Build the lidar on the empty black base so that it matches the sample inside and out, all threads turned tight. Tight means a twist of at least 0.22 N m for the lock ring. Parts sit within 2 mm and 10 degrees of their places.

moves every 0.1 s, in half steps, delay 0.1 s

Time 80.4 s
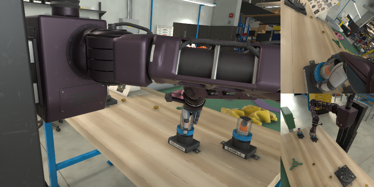C517 R541577409500600500547500588053t514507605i519573605m503573605r489566602l477569591e559516329

R499500504500596500500e518470610
R499500502500568500500
R502500499499542498500t500511499i499493500m500496500r500499500e504414584
R503500497499522498500t502501500i501501500m499500500e497436557
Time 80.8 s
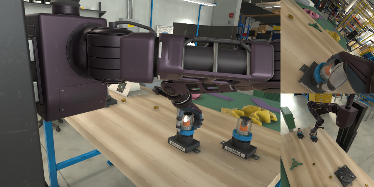C517 R541577409499600501585500553054t512506605i518572605m504573605r490567602l477569591e562508348

R502498499498510499500t502498500i501503500m500503500r500502500l500502500
Rt501497500i500505500m500505500r500505500l500505500
R501500498t500494500i500507500m500507500r500513500l500509499
Rt498494500i499504500m500504500l500508499
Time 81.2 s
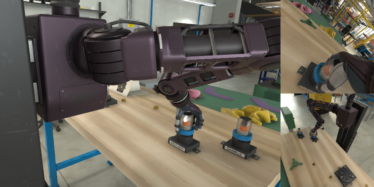C517 R542577409500600500587500549061t515503604i519576605m504576605r490570602l477572591e562503351

Rt498497500
Rl500502499
Rl500501499
R498500501500476500500t500501500
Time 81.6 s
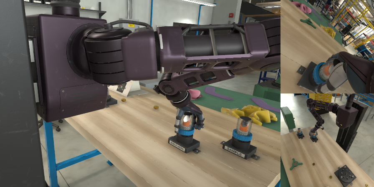C517 R542577409500600500587500549068t513498604i518579605m504579605r490579602l477578590e562503351

R498500501500434500500
R496498499500402500500e494504391
R497498497500390500500e487522387
R499498498500392500500e485516409
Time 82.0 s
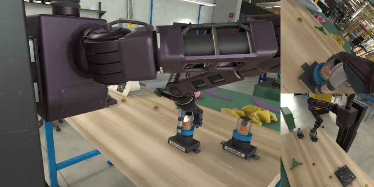C517 R541578409500600499545501589067t513499604i518579605m504579605r490579602l477577591e560505334

R498500501502398501500
R497498503503406503500e494432515
R499496504502426501500e497420543
R505494503502446499500e497450534
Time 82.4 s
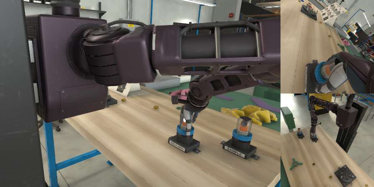C517 R541578408499600499487501599067t513499604i518579605m504579605r490579602l477577591e559495334

R503498503502456499500e500502506
R501498502502456501500
R496498501500452500500e507560483
R496498501500430500500e509570498
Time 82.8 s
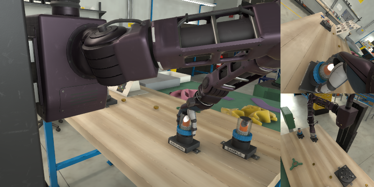C517 R542577409500600500456500590067t513499604i518579605m504579605r490579602l477577591e560500333

R498500499500406500500
R498500501499390502500
R497498503500386500500
R498500501500386500500e504506592
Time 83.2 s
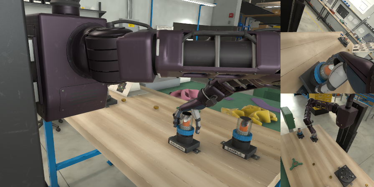C517 R542577409500600500410500543067t513499604i518579605m504579605r490579602l477577591e562510343

R498500501500386500500e498484599
R498500501501384498500e489460609
R498498501501386498500e479442610
R498498499499386498500e465428615
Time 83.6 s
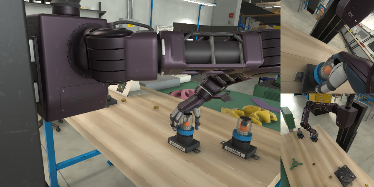C517 R541577409499600501410499456067t513499604i518579605m504579605r490579602l477577591e560504364

R501498498499386496500e454426610
R501498498499384496500e450436594
R501498498499386498500t500505500i500495500m500495500r500495500l500497501e457454569
R501498498501386498500t500512500i500488500m500488500r500488500l500495501e464464550
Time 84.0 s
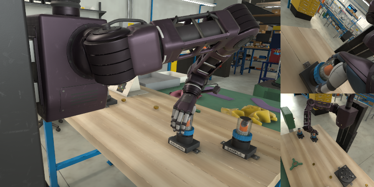C517 R541577409499600500461500408067t513499604i518579605m504579605r490579602l477577591e551492383

R500500500501392498500t500506500i500498500m500495500r500494500l499497501
R498500499501428498500t500510500i500496500m500498500r500495500l499498500
R500498500501470498500t501525497i500488499m500496499l499500499
R500498500t502539491i499479498m500490499l500501499
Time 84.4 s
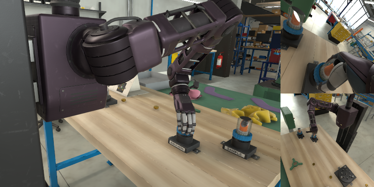C517 R541577409499600500521500402055t514506605i518574605m503573605r490570602l477570593e548488387

Rt502541489i499478497m500489498l499502498
Rt503542487i500475496m501486498r500497500l499500498
R499500498498506499500
R499500498498542499500t504541487e505506495
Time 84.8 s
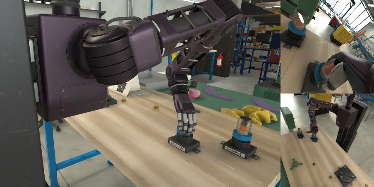C517 R541577409500600500522500402052t512508605i518573605m503573605r490568602l477568592e548488387

R499500498500584500500
R499500496501610498500t505539488e523518469
R499500496500618500500t504535491i498479497m500487498r500495499
R499500498500620500500t504532493i498481498m500488498r500496499
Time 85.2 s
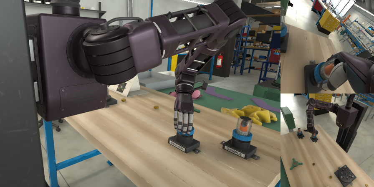C517 R542577409500600500466500406052t512508605i519573605m504573605r490567602l477568591e552492381

R499500498500618500500t504529494i498483498m500489498e540532422
R498500499500616500500t504527495m500490498r500498500e540538405
R498500499500616500500t503526495e538552388
R498500499499620502500t503529494i499481498m500489499e531560376
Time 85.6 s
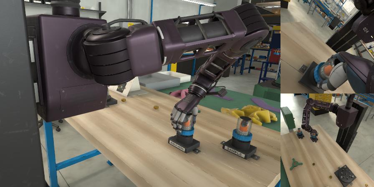C517 R541577409501600500405501470053t514508605i518573605m503573605r489565602l477568591e560499363

R498500499499620502500t502535491i499478497m500488498e518556370
R500500500500618500500t503540488i499475496m500486498
R500500500500616500500t503541487i499474496
R500500500500612500500r501498500e490496412
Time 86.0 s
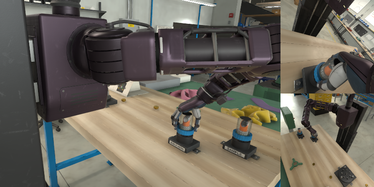C517 R542577409501600500413501548052t514508604i517573605m503572605r489565602l477568591e561505341

R500500500500606500500t502540488
R500500500502592501500t502538489i499475496
R500500500502576501500t501534491i499478498m501487498e492472477
R498500501499566502500t500531493i499480498m501488498e495498474
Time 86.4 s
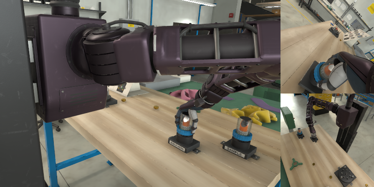C517 R541577409501600500455501589052t514509605i517574605m503573605r490566602l477568591e559501332

R498500501499562502500t500528494i500481498m501489498r500499500e496532470
R498500501500572500500t500527494m501490498e495564464
R499502502500586500500i499481498
R502500501501594498500t502530494i498481498m500489499r500497500
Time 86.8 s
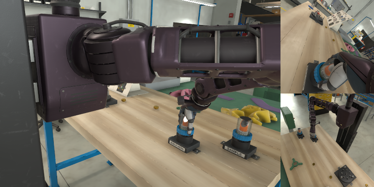C517 R541577409499600499509501600053t511508604i519573605m504573605r489566602l477568591e559510326

R501498502501592498500t504535491i498478497m500487498
R504500501501582498500t506538490i498476497m500486498r501496499
R504500501502572501500t509538490e509516550
R502498501500560500500t512537491i497478497
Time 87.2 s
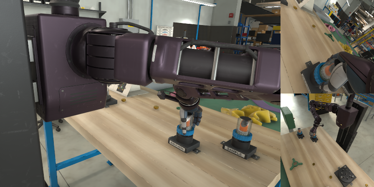C517 R541577409500600500557500582052t505508604i520572605m505573605r490566602l477568591e560517333

R499500502498550499500t515535492i496480497m499487498r500498500e511486561
R500500500498538499500t518531494i495482498m499489498e507470558
R497498503t520526496i496485499m499493499r499501500
Rt521522497i496488499m499495499r500502500
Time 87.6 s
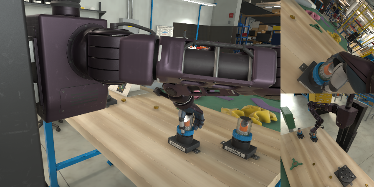C517 R542577408500600501579499561050t503509603i519572606m504570605r490564602l477568591e562513341

Rt519518498i496489499
Rt518517499m499496499
R494498507500504500500t520524496i497485498m500494499r500498500e501490511
R494498507499516502500t522533492i498480497m500492499r500497500
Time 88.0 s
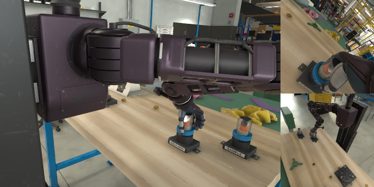C517 R542577408500600501579499561052t509507604i517572605m502571605r490565602l477568591e562513342

R495500505498528501500t516541487i499477496m500490498e498434568
R497498503498524499500t513543486i499475496r500501500e497430564
R498498506t513543486m501489498r500503500
hold
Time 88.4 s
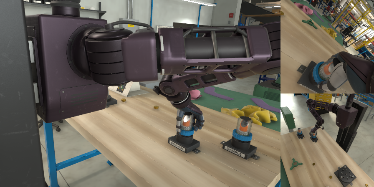C517 R541577408500600500586500551051t511508604i517573605m502571605r490564602l477568591e561503352

Rt515539488i498477496m501490498r500499500
Rt516534492i498481498m500492499r500496500
Rt510519498i499489500m500495500r500498500
Rt501502500i500499500m500499500r500502500
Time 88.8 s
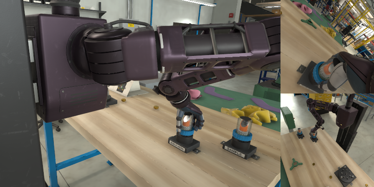C517 R541577408500600500586500550052t511507604i516573605m502571605r490563602l477568591e561503352

Rt500499500i501502500m500502500r500505500l500502500
Rt501497500i500504500m500504500r500506500l500504500
Rt503490499i500509500m500509500r500512500l500510499
Rt504489499i500509500m501510500r500513500l500510498
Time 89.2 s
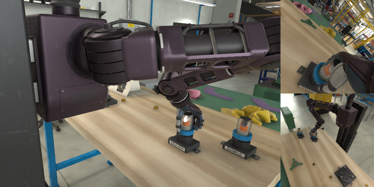C517 R541577409500600500587500550059t509503604i517576605m502574605r490569602l477572591e561503352

Rt503493500i501503500m501505500l501506499
Rt501500501i501498500l500503499
R498496499500496500500t500497501i501504500m500505500r500508500l500507497
R498486499500484500500t500497500m500506500
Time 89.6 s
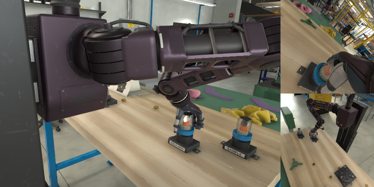C517 R542577409500600500587500550075t512495604i518582606m503582605r490582602l477582589e561503352

R498476499500470500500r500505500
R496466499500458500500
R496456499500448500500
R498450501500440500500e488486414
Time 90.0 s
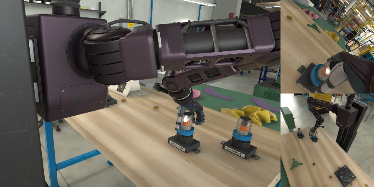C517 R542571409500600500570500572081t512492604i518585605m503587605r490587602l477585587e561498342

R498448501500434500500e486504407
R500448500500434500500e483504417
R499446502503434497500e481492431
R499450504509438488500e483502440
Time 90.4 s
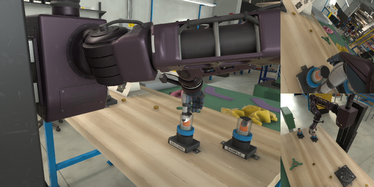C517 R542562409500600500536500593081t512492604i518585605m503587605r490587602l477585587e557497326

R502454507516440479500e485510448
R506456508517442474500e486504459
R510458511518448472500e487496470
R512458516520462470500
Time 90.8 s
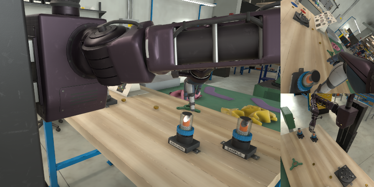C517 R543551411515598515489486598081t512492604i518585605m503587605r490587602l477585587e554497318

R512460518520478472500
R510464515519490476500
R508474510515496483500
R503488505508500492500
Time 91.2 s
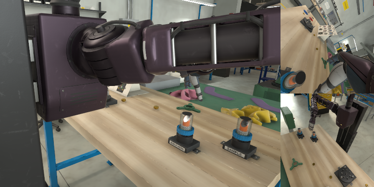C517 R546543414528591530476477594081t512492604i518585605m503587605r490587602l477585587e553498315

hold
hold
hold
hold
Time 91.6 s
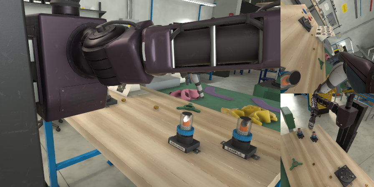C517 R547543414529591531476476594081t512492604i518585605m503587605r490587602l477585587e553498315

hold
hold
hold
hold
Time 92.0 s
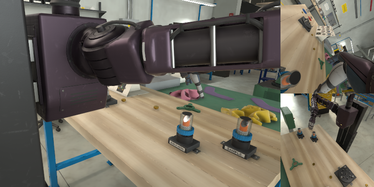C517 R547543414529591531476476594081t512492604i518585605m503587605r490587602l477585587e553498315

hold
hold
hold
hold
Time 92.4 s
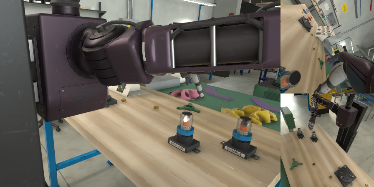C517 R547543414529591531476476594081t512492604i518585605m503587605r490587602l477585587e553498315

done
